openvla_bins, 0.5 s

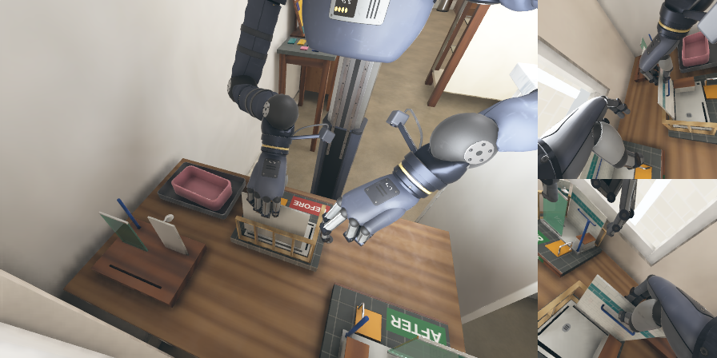R 11 72 574, -3 70 72, -22 69 -68, 0, tips 16 38 124, 22 54 126, 4 52 125, -12 50 122, -27 50 109. L 151 92 457, 1 68 74, 97 -19 16, 75, tips 15 -2 124, 24 -92 125, 7 -91 126, -10 -41 66, -21 -39 59. Base. Camera 1487, -1 -68 -73

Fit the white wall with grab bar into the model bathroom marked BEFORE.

128 135 135 128 127 128 0 128 128 128 128 128 128 128 128 128 128 128 128 128 128 128 128 128 128 128 128 128 199 128 128 128 128 128 128 128 128 128 128 128 128 128 128 128 128 128 128
